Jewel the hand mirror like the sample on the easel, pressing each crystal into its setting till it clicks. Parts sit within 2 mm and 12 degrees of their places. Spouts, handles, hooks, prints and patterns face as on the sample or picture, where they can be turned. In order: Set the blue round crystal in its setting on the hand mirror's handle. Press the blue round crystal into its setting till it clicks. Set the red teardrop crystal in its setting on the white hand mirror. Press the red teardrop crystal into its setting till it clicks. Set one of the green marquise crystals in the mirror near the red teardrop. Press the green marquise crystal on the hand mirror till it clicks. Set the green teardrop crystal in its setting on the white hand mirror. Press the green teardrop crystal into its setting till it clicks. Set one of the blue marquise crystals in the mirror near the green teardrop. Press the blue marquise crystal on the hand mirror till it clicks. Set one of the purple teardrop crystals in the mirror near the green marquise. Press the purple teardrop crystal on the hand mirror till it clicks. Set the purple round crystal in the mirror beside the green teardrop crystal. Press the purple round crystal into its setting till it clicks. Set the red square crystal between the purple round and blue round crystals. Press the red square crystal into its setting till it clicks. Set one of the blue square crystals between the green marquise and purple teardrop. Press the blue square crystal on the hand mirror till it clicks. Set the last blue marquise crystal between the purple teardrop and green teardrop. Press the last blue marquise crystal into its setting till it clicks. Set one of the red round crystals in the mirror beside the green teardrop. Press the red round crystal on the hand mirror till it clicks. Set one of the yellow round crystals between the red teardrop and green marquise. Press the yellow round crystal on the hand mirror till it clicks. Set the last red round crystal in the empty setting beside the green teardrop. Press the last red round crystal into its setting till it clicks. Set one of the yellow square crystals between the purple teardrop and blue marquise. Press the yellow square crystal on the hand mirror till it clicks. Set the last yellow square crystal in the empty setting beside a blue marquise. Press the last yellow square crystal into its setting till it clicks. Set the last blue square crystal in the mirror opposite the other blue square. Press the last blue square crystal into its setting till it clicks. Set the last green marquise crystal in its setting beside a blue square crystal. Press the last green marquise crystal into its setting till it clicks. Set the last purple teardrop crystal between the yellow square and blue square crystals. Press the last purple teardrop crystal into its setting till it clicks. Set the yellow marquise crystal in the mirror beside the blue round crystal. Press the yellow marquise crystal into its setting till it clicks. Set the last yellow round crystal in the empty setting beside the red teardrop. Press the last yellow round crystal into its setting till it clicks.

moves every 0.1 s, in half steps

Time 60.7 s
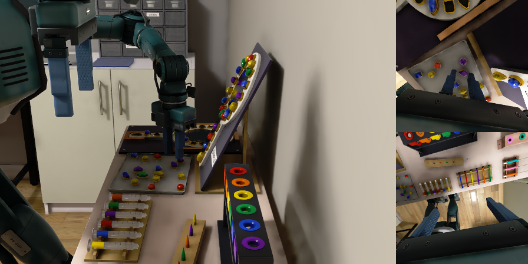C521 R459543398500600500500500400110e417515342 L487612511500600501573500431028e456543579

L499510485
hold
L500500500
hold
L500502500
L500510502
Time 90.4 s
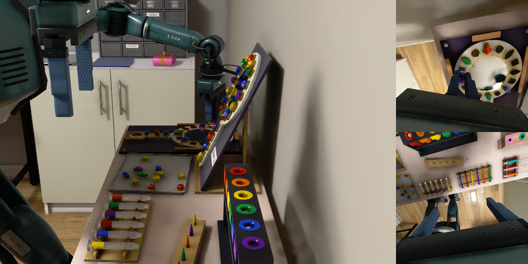C521 R459543399500600500500500400110e417515342 L512610576500600500463500407013e440539593

L504502503
hold
hold
L500508500498502500500
L500516498
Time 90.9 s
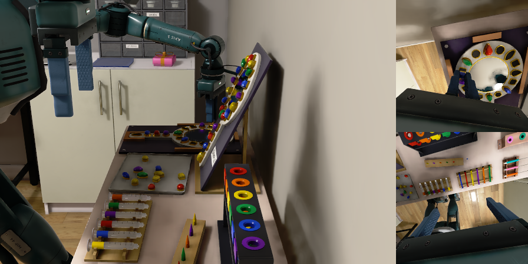C521 R459543398500600500500500400110e417515342 L512611576500600500462500407013e441539593

L500518498
L500514498
hold
L500502500500502500510
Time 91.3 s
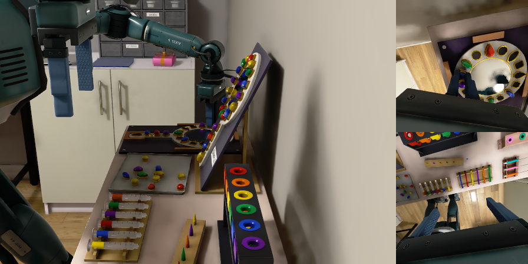C521 R459543398500600500500500400110e417515342 L512614576500600500462500407013e441541592

L500502500500502500506
hold
hold
L500498500
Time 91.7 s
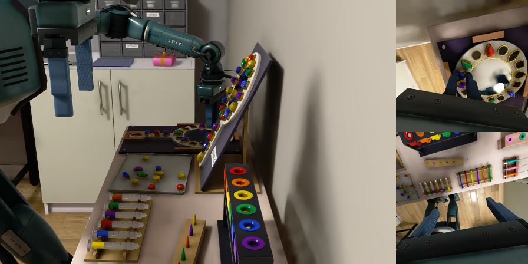C521 R459543399500600500500500400110e417515342 L512614576500600500461500408019e441541592

L498490500
L498484502
L500486502
hold
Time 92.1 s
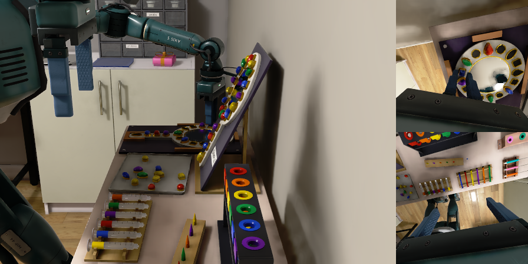C521 R459543398500600500500500400110e417515342 L512612576500600500461500408019e441540593

hold
L500500500500500500481
hold
hold
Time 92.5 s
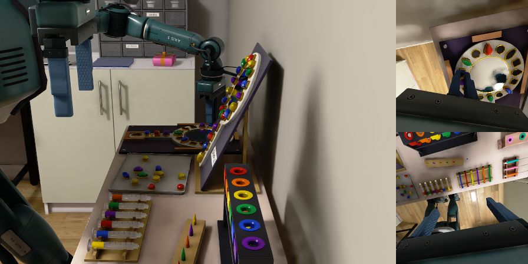C521 R459543399500600500500500400110e417515342 L512611576500600500461500408005e441540593

hold
L500502500
L498510500
L496520501
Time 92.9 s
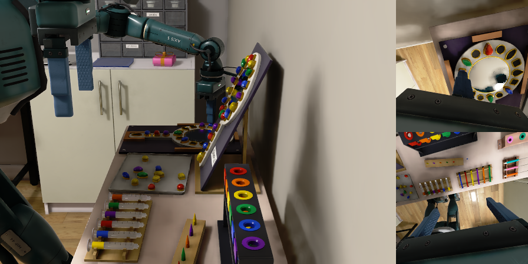C521 R459543398500600500500500400110e417515342 L511612576500600500461500408000e440540593

L495524503
L493532505
L493538505
L491540504
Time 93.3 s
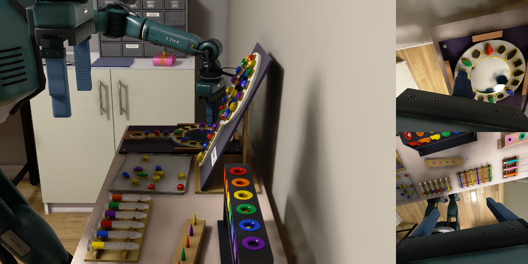C521 R458543398500600500500500400110e417515342 L511612576502600499461500408000e440540593

L491542504
hold
L491542504501500506500
hold
L491540504
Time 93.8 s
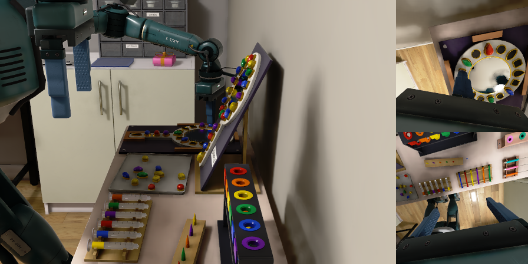C521 R458543398500600500500500400110e417515342 L511612576502600499461500408000e440540593

L495528503
L498516502
L500508502
L500500500
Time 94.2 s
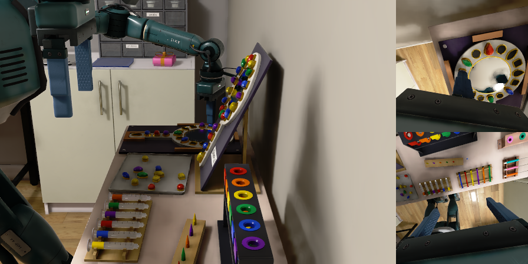C521 R459543398500600500500500400110e417515342 L511612576500600500461500408000e441540593

L500490500
L498478498500500500522e500484502
L491478486500502500500
L480484467500506500500
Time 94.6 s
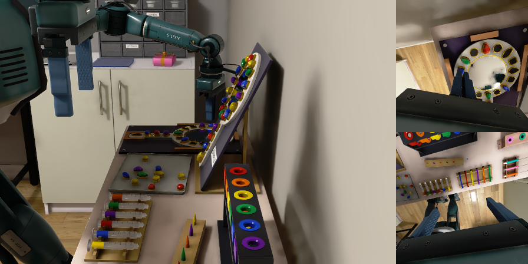C521 R459543398500600500500500400110e417515342 L511609575500600500461500408008e440538593

L464492446500510500500
L450496426500512500500
L439500410500512500500
L436502401500512500500
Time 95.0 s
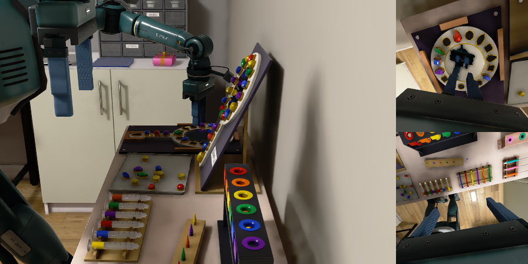C521 R459543399500600500500500400110e417515342 L500608559500600500453500412022e437538595

L433502399500512500500
L431500396500514500500
L429500396500514502500e526500483
L433500399500512502500e535496477
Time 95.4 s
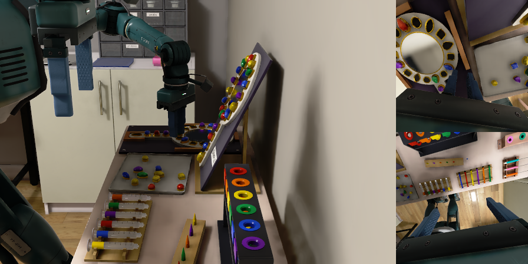C521 R459543399500600500500500400110e417515342 L486608536500600501445501417022e440538593

L433500399498512502500
L431502398500514500500
L431500396500514500500
L432502401500512502500
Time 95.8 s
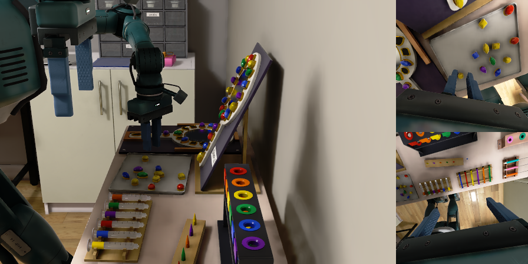C521 R459543399500600500500500400110e417515342 L471608514501600501437501423022e451539584

L441512410498512502500
L452520427498510500500e547514438
L466522448500508500500e535512450
L480518467
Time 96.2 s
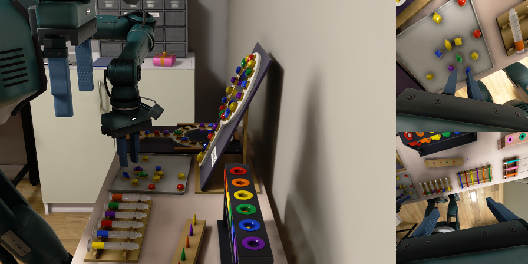C521 R459543398500600500500500400110e417515342 L461611497501600501431501428022e461543571

L491512486
hold
L500500500
hold
L500502500
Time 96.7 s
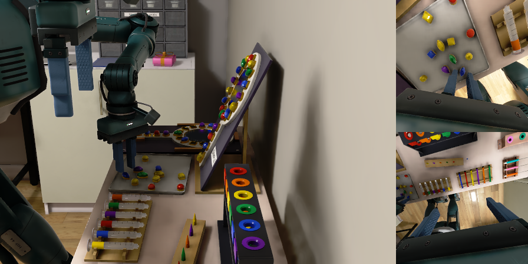C521 R459543398500600500500500400110e417515342 L459613496501600501431501428022e463544569

L500510500500502500500
L498518500
L498516498
L500512498
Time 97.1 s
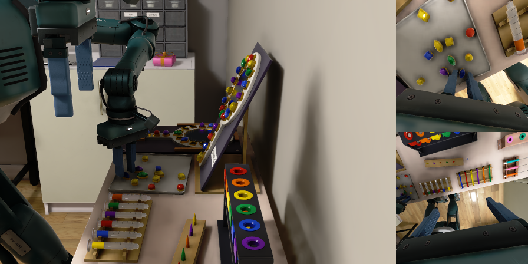C521 R459543398500600500500500400110e417515342 L459616495501600501430501429022e463546568

L500508500
L500504500498500502478
hold
L500500502500500500500
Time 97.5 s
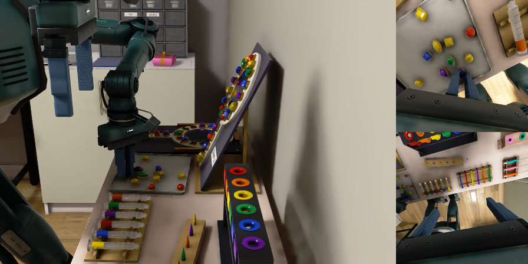C521 R459543399500600500500500400110e417515342 L459617495500600500430500429012e462546569

hold
L500498500
L500488500
L502478502
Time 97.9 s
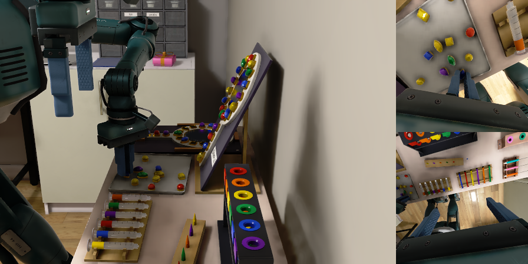C521 R459543398500600500500500400110e417515342 L459615496500600500430500429012e462546569

L507470518
L517466536
L528472561
L536482583
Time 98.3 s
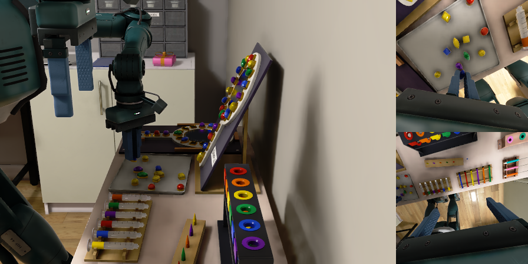C521 R459543398500600500500500400110e417515342 L464609506500600500430500429012e457541577

L545490599
L549498608
L551500612
L550500614e431488547
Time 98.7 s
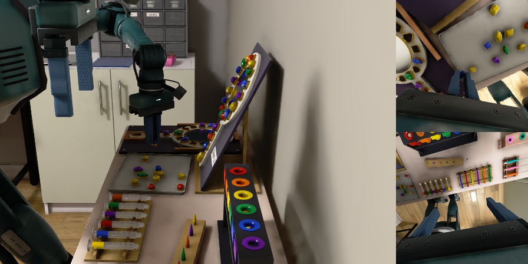C521 R459543399500600500500500400110e417515342 L474608530500600499430499429012e441538593

L552500615e437486540
L551502612e447490530
L550502614
L551502612
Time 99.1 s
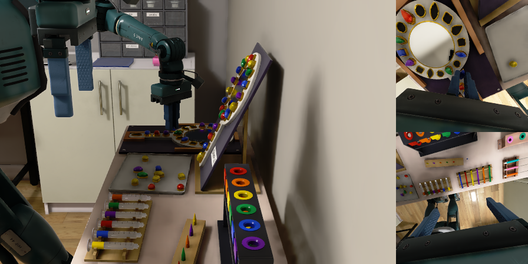C521 R459543398500600500500500400110e417515342 L485608555500600499430499429012e428536600

L545504599
L536510583
L525510558
L516508534
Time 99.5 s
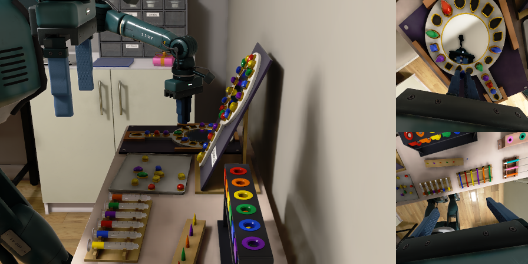C521 R459543399500600500500500400110e417515342 L492610571499600499430499429012e426537601

L509504516
hold
hold
hold
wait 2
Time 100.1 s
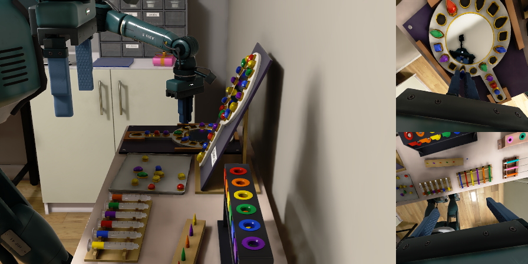C521 R459543399500600500500500400110e417515342 L492610572500600500430499429012e426537601

L498500498
hold
hold
hold
L500510500502502500500
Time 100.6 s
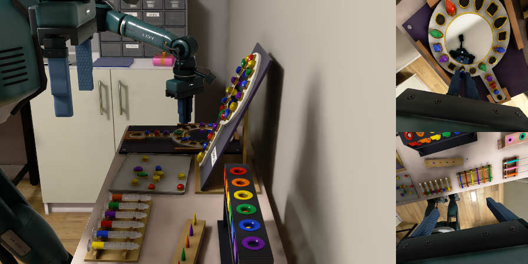C521 R459543399500600500500500400110e417515342 L492610572500600500430499429012e426537601

L500518500
L500518500500502500500
L500512500
L500508500
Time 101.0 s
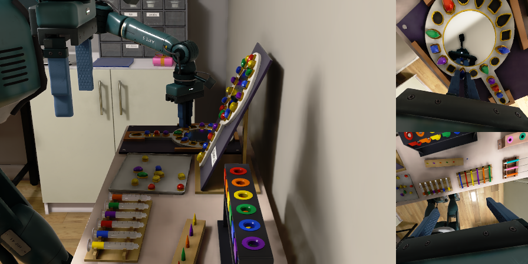C521 R459543399500600500500500400110e417515342 L492613572499600500429500430012e426538601

L500504500500500500510
L500502500500500500505
hold
hold
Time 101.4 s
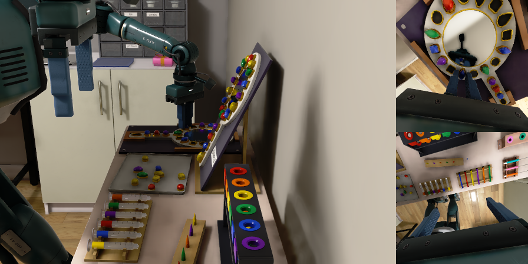C521 R459543399500600500500500400110e417515342 L492614572500600500429500430017e426538601

hold
L500492500
L500484500
L500484500
